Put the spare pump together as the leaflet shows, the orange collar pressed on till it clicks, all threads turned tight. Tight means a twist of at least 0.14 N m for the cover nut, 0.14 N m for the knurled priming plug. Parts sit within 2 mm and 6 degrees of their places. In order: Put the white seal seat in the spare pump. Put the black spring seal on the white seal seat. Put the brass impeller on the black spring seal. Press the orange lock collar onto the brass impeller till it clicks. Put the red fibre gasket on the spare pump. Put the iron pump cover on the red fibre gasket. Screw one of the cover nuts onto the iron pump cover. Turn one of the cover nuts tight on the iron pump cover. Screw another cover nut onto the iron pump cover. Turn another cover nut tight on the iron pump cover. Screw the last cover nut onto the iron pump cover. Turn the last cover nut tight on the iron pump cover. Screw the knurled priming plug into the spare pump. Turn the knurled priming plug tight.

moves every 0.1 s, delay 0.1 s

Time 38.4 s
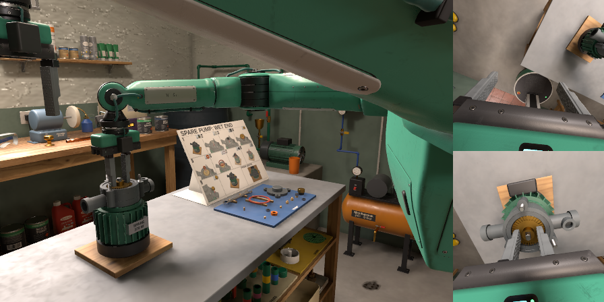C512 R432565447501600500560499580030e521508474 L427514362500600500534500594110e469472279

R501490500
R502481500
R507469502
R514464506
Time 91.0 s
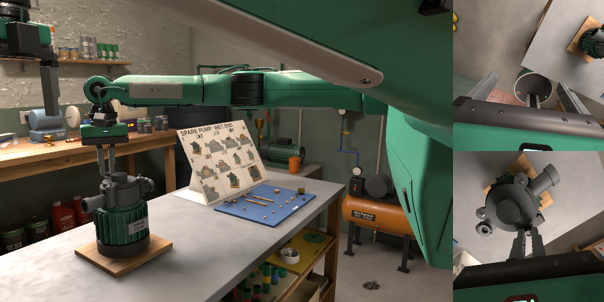C512 R422561454500600500401500483012e516507466 L427514361500600500534500594110e469471278

R502500501499552499500
R502500501499552499500
R502500501500551500500
R502500501500551500500
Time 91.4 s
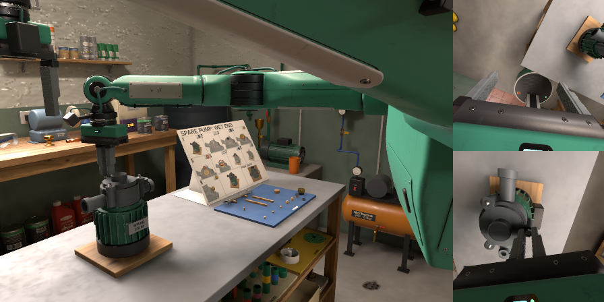C512 R422561454500600500413500550012e515507465 L427514361500600500534500594110e469471278

R502500501499548500500
R502500501499530500500
hold
R502500501500502500500
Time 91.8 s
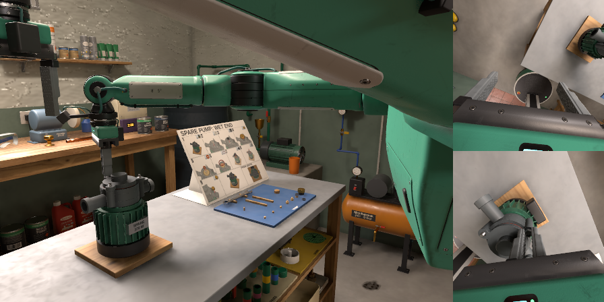C512 R422561454499600500453499588012e516507466 L427514361500600500534500594110e469471278

hold
hold
R502500501500497500510
R502500501500492500509
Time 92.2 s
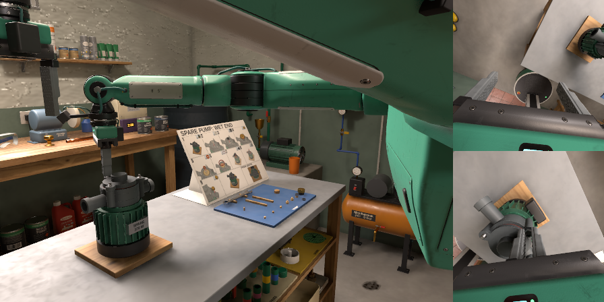C512 R422561454499600500453499588016e516507466 L427514361500600500534500594110e469471278

R502499500500476500500
R502499499500460500500
R502498499501452500500
R502498499501448501500
